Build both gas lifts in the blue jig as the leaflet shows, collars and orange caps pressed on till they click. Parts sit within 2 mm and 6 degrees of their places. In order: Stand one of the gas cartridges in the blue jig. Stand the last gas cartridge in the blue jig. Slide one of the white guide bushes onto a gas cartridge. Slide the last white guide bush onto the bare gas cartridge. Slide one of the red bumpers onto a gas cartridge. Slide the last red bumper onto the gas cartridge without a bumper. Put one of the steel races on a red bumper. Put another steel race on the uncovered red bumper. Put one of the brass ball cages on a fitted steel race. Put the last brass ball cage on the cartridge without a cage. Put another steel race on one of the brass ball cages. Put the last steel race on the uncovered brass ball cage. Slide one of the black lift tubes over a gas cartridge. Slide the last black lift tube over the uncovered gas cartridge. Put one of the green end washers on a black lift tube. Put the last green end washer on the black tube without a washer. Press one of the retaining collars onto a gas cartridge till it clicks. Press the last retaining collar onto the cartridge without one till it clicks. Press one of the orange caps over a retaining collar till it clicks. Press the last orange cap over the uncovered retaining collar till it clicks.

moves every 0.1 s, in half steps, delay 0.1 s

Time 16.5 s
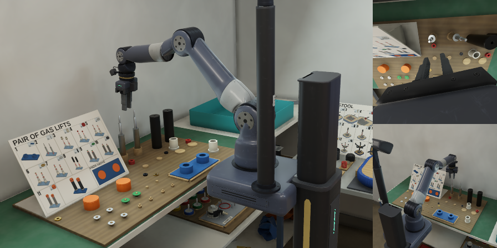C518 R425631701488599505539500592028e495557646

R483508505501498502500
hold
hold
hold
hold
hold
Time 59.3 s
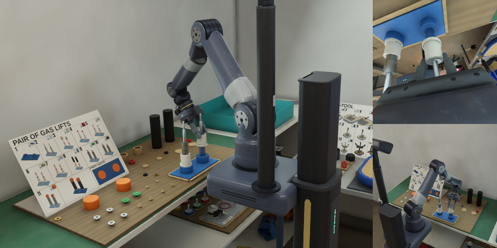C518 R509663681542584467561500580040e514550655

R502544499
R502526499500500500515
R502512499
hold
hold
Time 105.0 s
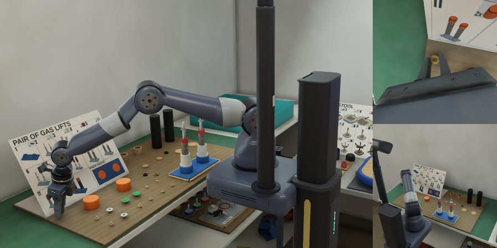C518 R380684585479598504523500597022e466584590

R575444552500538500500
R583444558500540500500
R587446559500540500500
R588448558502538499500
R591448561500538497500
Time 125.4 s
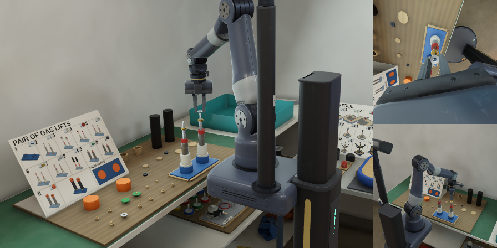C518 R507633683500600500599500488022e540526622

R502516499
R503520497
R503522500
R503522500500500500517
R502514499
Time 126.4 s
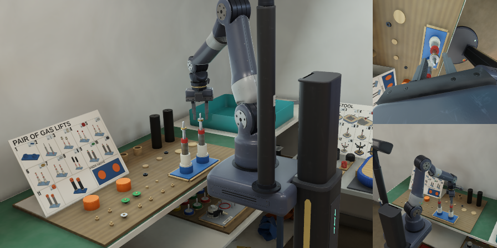C518 R508640683500600500599500488038e538527626

R498444486507502499500
R487428461514498498500
R473428436517492498500
R457442418514480498500
R445464410510470499500
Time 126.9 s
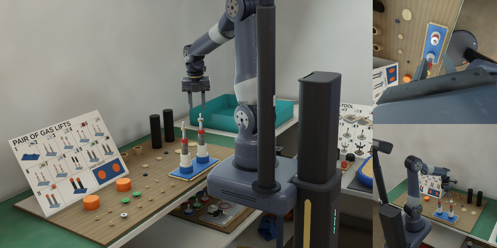C518 R502623670501599512600500494038e547523606

R437482407506464500500
R434492404503462500500
R432500405501460502500
R430506405501456502500
R429512408498456501500
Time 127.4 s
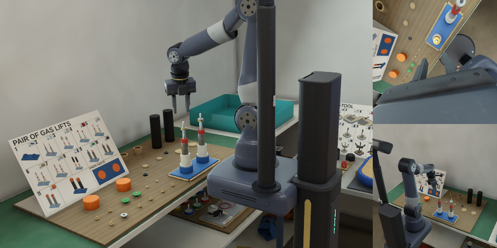C518 R484621645496599516595499530038e552522600

R431516409497456500500
R432522411497456500500
R432528411497456500500
R432538411496456498500
R433546415495458497500
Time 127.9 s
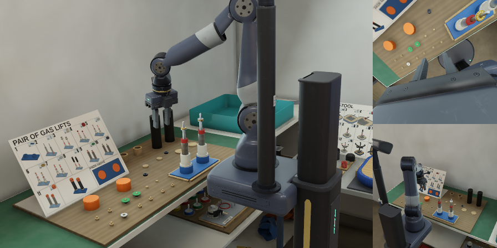C518 R466628620491599512576499565038e541523602

R433554415493458498500
R436562418495460497500
R441568424495462497500
R442576425495462497500
R446584430496464495500
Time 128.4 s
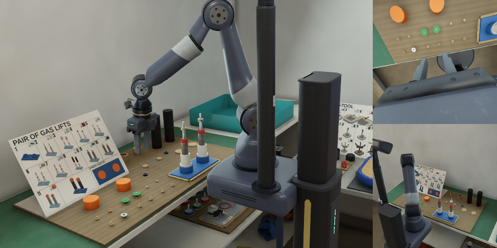C518 R450644599492600505548500588038e517529599

R450590434498466494500
R453596437496466493500
R457598445495468494500
R463592452495474494500
R471582461498478494500
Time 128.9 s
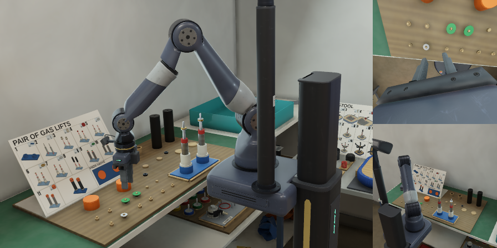C518 R438669583498600501521500598038e492545591

R480562475499484496500
R488540486499490498500
R496518493
R500504497
R500500500500500500500
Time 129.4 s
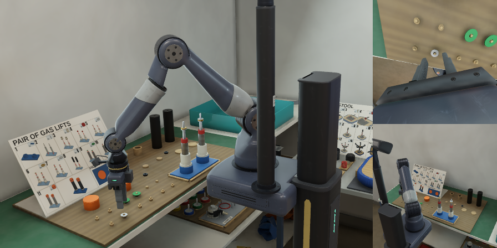C518 R434679578500600500512500599038e485552588

R501500502
R503502500
R506516500
R506534498
R504538499
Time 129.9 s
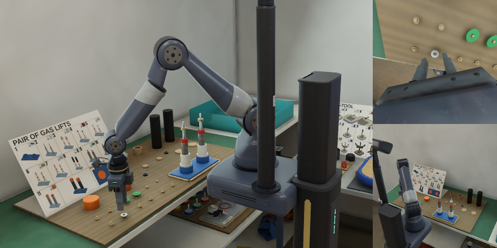C518 R435683578500600500512500599038e483555587

R503532500
R501526502
R501518502500500500462
R501508502
hold
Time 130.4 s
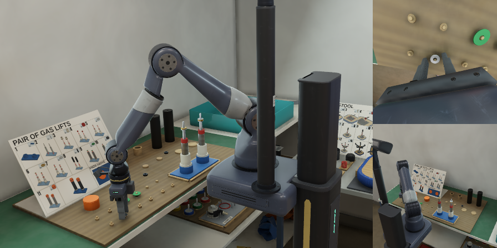C518 R435689578500600500512500599027e480559586

hold
R503500500
hold
R503496500
R504478505500502500500
R511458512500506500500
R523442533500512500500
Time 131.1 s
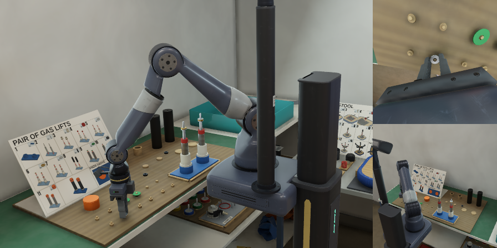C518 R435686579500600500513500599022e482556587

R538436552500518500500
R548432570500522500500
R555432577500522500500
R556434582500522500500
R557434583500522500500
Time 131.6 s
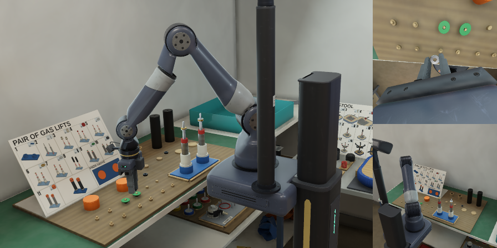C518 R446669595500600500531500595022e498540599

R558436585502520499500
R560436586502520499500
R560438586502522499500
R560438586500522500500
R560438586500520500500
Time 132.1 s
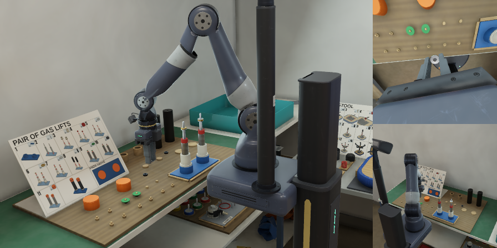C518 R461652618500600500549500587022e519529608

R561438588502520499500
R561440588500522497500
R558442587500522497500
R558442587502522499500
R558444587502524499500
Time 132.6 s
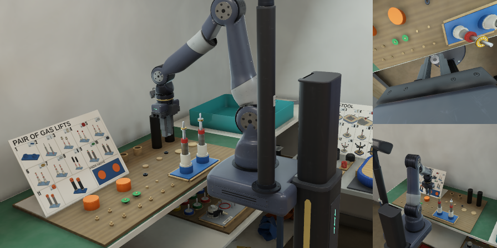C518 R477636641500600499565501576022e537524609

R553452579502522499500
R545460567502520499500
R532472549502516499500
R521486533502512499500
R510494518
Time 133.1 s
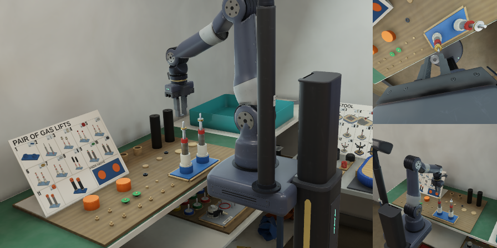C518 R488626657500600499577500563022e542523609

R502498506500502500500
hold
R500500500
R501502502
R502520499
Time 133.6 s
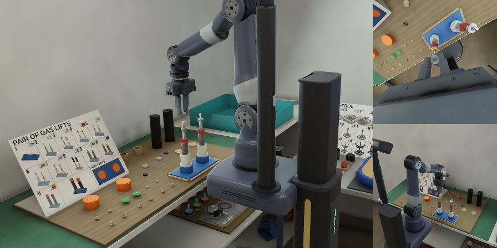C518 R489625659500600500579500561022e542523609

R502538499
R500538500
R500528500
R500520500
R500516500
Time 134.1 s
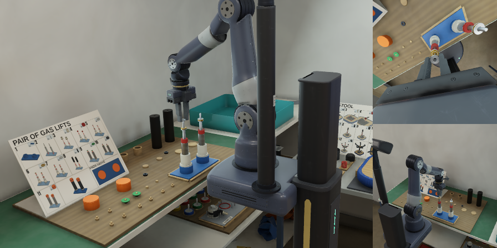C518 R489634659500600500579500561022e538524613

R501518502
R503520500
R502522499
R500520500500500500516
R500514500
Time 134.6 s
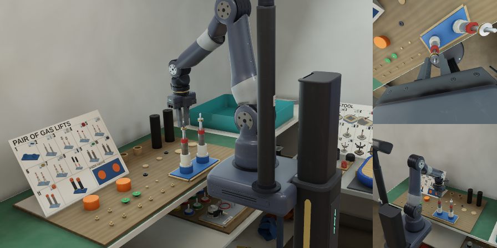C518 R489639659500600500579500561026e536525615

hold
hold
hold
hold
R496482514
R488470532
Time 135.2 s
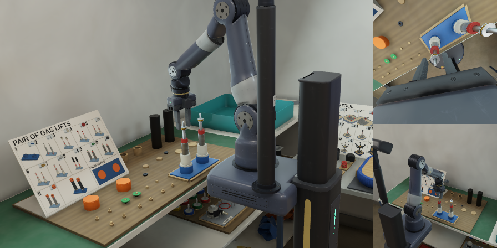C518 R489638660500600500579500561038e535525616

R476474564501500502500
R464484593503500503528
R456492611504500502500
R453498619504500502500
R451504623505500503500
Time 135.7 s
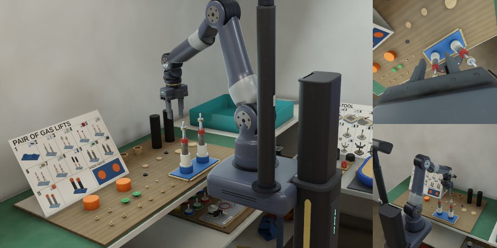C518 R479634685499600502579500561057e526531629

R451508623505500503500
R452512622505500503500
R451516623504500505500
R451520623504500505500
R453522619505500503500
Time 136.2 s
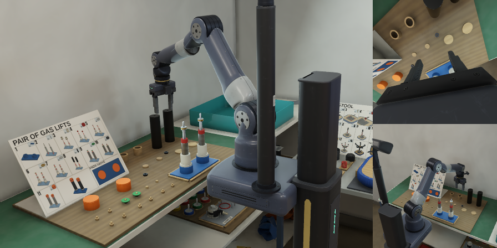C518 R465638718496600505579500561066e514548651

R456522608505500503500
R463520591505500503500
R474514568
R484510543503500503500
R492504521
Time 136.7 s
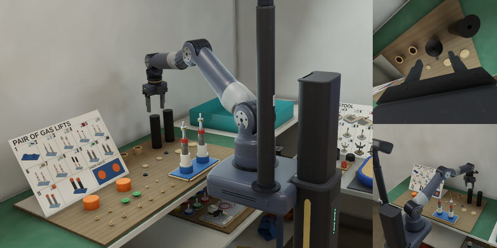C518 R456644740494600508579500561066e506569666

hold
hold
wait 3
R500498497
hold
hold
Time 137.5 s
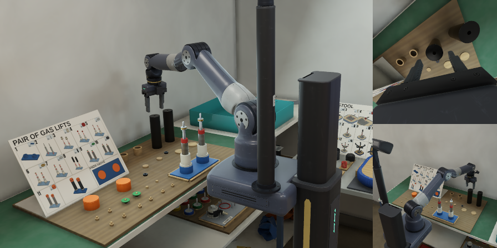C518 R455644741493599508579500561066e506570667

hold
R500526500
R497556503
R495570504
R497564505
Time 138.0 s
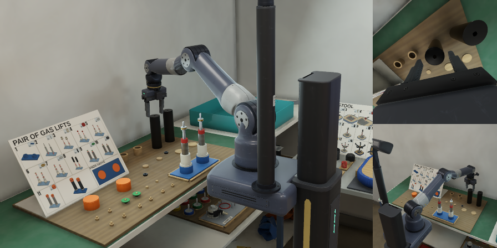C518 R455654741494599508579500561066e504574668

R500546503
R500530503500500500460
R500512500500500500460
R502504499500500500460
R502498499501500502460
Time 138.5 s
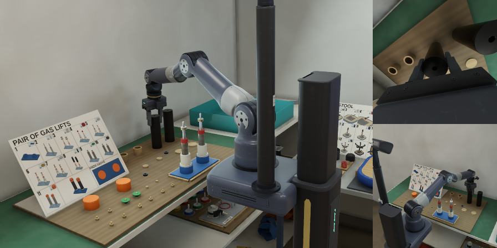C518 R454661742494599508579500561049e503578670

R502498499500500500490
R502498499500500500490
R502494499502500499490
R502476499
R502454496
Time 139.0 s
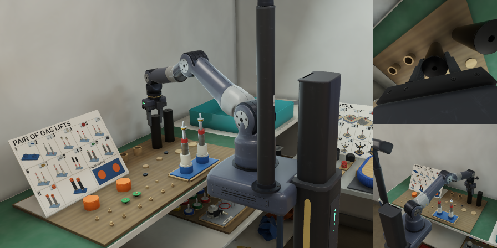C518 R454660742494600508579500561049e503578670

R502442485501500502500
R504444468
R509438444501498502500
R521434421500496500500
R530426407500492500500
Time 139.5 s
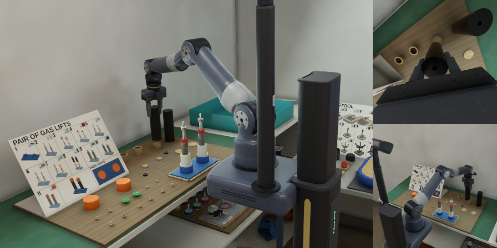C518 R456645731493599509578500562049e508559660

R535424400497490500500
R538422398497490500500
R538424400499490498500
R538422400499488498500
R540424401499488498500
